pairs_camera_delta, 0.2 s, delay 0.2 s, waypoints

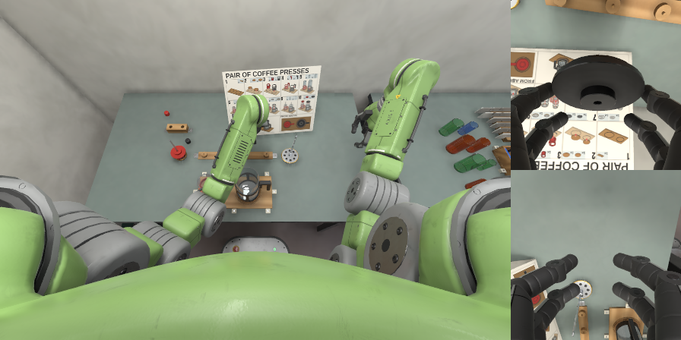R 374 -116 702, 0 40 92, 0 92 -40, 37, tips 18 -26 146, 18 27 146, -18 27 146, -18 -27 146. L -22 -192 787, -5 -12 99, -99 10 -4, 88, tips 18 54 147, 18 -50 146, -18 -40 146, -18 42 147. Base. Head 0 66. Camera 856, 0 -40 -91

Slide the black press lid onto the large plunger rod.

R: position x=+0 y=+0 z=+0 rotation rx=-0.5 ry=+0.1 rz=-0.5 grip=-1 index index_x=+0 index_y=+0 index_z=+0 middle middle_x=+0 middle_y=+0 middle_z=+0 ring ring_x=+0 ring_y=+0 ring_z=+0 | L: position x=+119 y=+8 z=-33 rotation rx=+1.9 ry=+5.8 rz=+11.9 grip=-15 thumb thumb_x=+0 thumb_y=-5 thumb_z=+0 index index_x=+0 index_y=+8 index_z=+0 middle middle_x=+0 middle_y=+0 middle_z=+0 ring ring_x=+0 ring_y=+0 ring_z=+0 | base forward=+0 left=-1 turn_left=+0.0 | head pan=+0.0 tilt=-0.1
